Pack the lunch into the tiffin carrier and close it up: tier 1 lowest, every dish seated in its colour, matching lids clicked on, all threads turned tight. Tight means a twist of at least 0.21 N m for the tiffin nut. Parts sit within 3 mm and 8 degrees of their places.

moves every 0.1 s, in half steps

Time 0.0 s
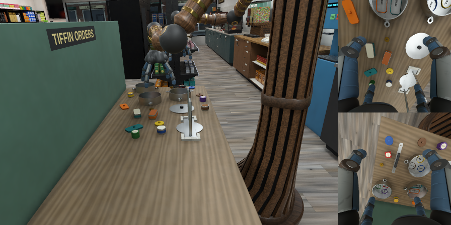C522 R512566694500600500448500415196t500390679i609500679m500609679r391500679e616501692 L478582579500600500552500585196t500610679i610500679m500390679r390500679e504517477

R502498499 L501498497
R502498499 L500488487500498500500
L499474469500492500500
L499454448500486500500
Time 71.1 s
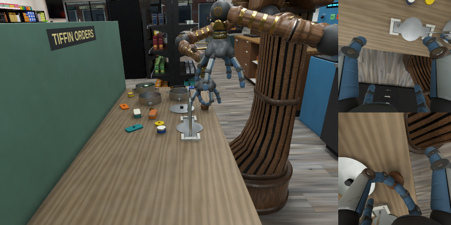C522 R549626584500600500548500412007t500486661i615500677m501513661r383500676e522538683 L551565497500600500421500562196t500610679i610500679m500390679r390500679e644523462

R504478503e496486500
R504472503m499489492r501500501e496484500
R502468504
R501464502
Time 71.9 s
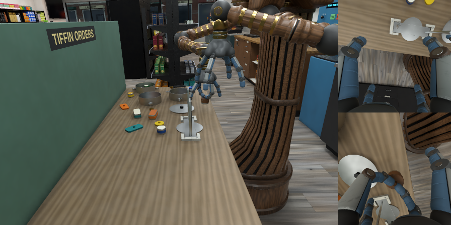C522 R549614584500600500548500412007t500486662i615500677m501513662r384500677e520532684 L551565497500600500421500562196t500610679i610500679m500390679r390500679e644523462

hold
hold
hold
Ri503500498r497500498
Ri505500497
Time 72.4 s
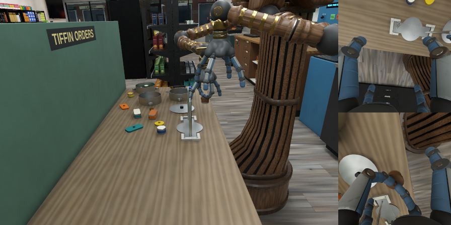C522 R549614584500600500548500412007t500486662i617500676m501513662r383500677e520532683 L551565497500600500421500562196t500610679i610500679m500390679r390500679e644523462

Ri506500497
Ri506500497r496500498
Ri506500497r496500497
R502498504i505500497r496500497
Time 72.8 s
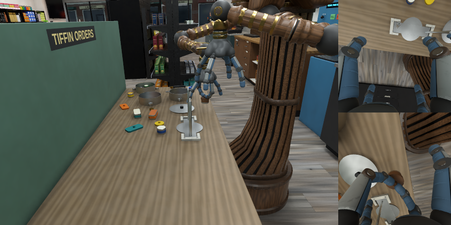C522 R549614584500600500548500412007t500486662i624500673m501513662r379500674e520532683 L551565497500600500421500562196t500610679i610500679m500390679r390500679e644523462

Ri504500497r496500497
Ri504500497r494500496
hold
hold
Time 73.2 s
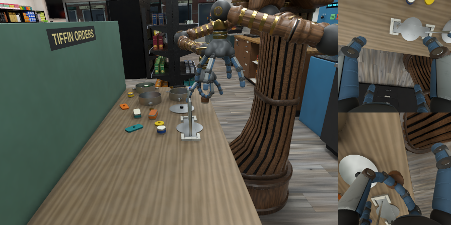C522 R549614584500600500548500412007t500486662i628500670m501513662r373500670e520532684 L551565497500600500421500562196t500610679i610500679m500390679r390500679e644523462

Ri505500497r494500496
Ri506500496r493500496
Rr493500495
Ri504500497r494500496
